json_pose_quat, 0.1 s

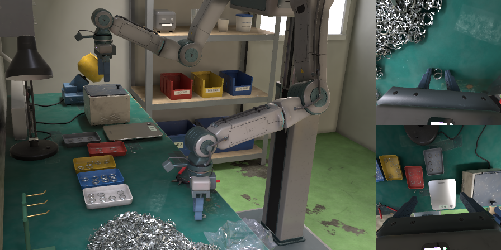R 600 -240 260, 0 0 -100, 0 -100 0, 110. L 465 413 17, -1 0 -100, -27 -96 0, 34. Camera 893 1412 657, -34 -88 -33, -94 35 4
{"right": {"position": [0.600, -0.240, 0.260], "rotation": [0.001, 1.000, 0.000, -0.001], "gripper": 0.110}, "left": {"position": [0.465, 0.413, 0.017], "rotation": [0.001, 0.990, -0.138, -0.003], "gripper": 0.034}}

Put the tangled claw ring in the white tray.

{"left": {"position": [0.465, 0.414, 0.015], "rotation": [0.000, 0.991, -0.137, -0.003]}}
